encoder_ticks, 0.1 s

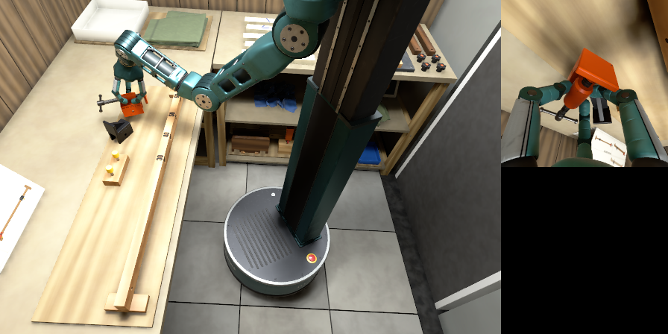R joints 46 36 81 -20 -84 -127, 459 -407 108, 24 4 -97, 13 99 7, 25, tips 0 -31 153, 14 8 150, -14 8 150. Torso joints 670. Base. Camera 469 527 843, -29 -53 -79, -90 43 5
2573,2461,2964,1817,1087,601,25,0,-31,153,14,8,150,-14,8,150,670,0,0,2048

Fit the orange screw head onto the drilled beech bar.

2572,2460,2972,1816,1083,599,10,0,-2,139,5,-4,143,-6,-3,145,670,0,0,2048
